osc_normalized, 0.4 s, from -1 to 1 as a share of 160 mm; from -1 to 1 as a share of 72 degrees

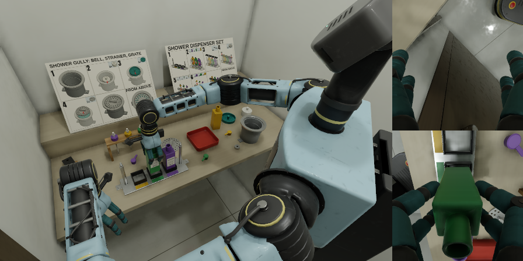R 537 17 121, 0 0 -100, 87 -50 0, 38, tips 19 -27 130, 19 27 131, -19 27 131, -19 -27 131. L 494 306 129, 0 0 -100, -96 -26 0, 112, tips 19 66 131, 19 -66 131, -19 -66 131, -19 66 131. Base. Camera 124 437 778, 35 -66 -66, -86 -51 6

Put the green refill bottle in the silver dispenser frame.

[0.002, -0.010, 0.001, 0.000, 0.000, 0.000, 0.59, 0.000, 0.000, 0.000, 0.000, 0.000, 0.000, 0.000, 0.000, 0.000, 0.000, 0.000, 0.000, 0.000, 0.000, 0.000, 0.000, 0.000, 0.000, -1.00, 0.000, 0.000, 0.000, 0.000, 0.000, 0.000, 0.000, 0.000, 0.000, 0.000, 0.000, 0.000, 0.000, 0.000, 0.000]
